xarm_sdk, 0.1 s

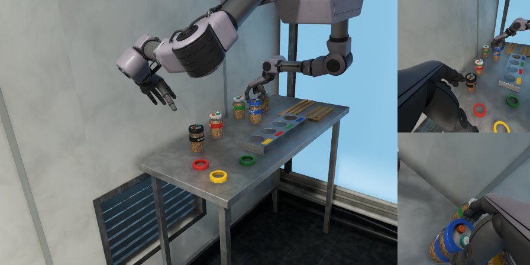R 451 -330 119, 1 1 -100, 100 9 1, 57, tips 14 11 124, 24 83 125, 5 84 125, -12 43 56, -28 40 50. L 352 330 321, -32 -38 -87, -77 64 0, 96, tips 15 12 123, 26 -105 124, 5 -106 125, -16 -106 122, -40 -102 103. Base. Camera -481 1096 687, 63 -67 -39, -75 -66 -7
right.set_servo_cartesian([451.3, -329.7, 118.7, 179.4, -0.4, 95.1])
right.set_gripper_position(507)
right.move_thumb(13.8, 11.3, 124.0)
right.move_index(23.8, 83.1, 125.0)
right.move_middle(5.0, 84.0, 124.6)
right.move_ring(-11.8, 43.2, 56.1)
right.move_little(-27.7, 40.0, 50.3)
left.set_servo_cartesian([352.0, 330.5, 320.9, 179.8, -29.9, -129.9])
left.set_gripper_position(850)
left.move_thumb(15.1, 12.0, 123.1)
left.move_index(25.9, -105.4, 124.4)
left.move_middle(5.0, -106.2, 125.3)
left.move_ring(-16.1, -106.3, 121.7)
left.move_little(-39.7, -102.0, 103.2)
base.move(0.0, 0.0, 0.0)

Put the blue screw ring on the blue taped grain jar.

right.set_servo_cartesian([446.6, -327.8, 108.7, 179.9, 0.1, 67.6])
right.set_gripper_position(379)
right.move_thumb(18.0, 51.6, 113.2)
right.move_index(22.8, 62.8, 122.2)
right.move_middle(5.0, 65.2, 120.8)
right.move_ring(-11.7, 43.2, 56.1)
right.move_little(-27.5, 40.1, 50.3)
left.set_servo_cartesian([351.0, 330.8, 320.9, 179.8, -29.9, -129.8])
left.move_thumb(15.0, 11.9, 123.1)
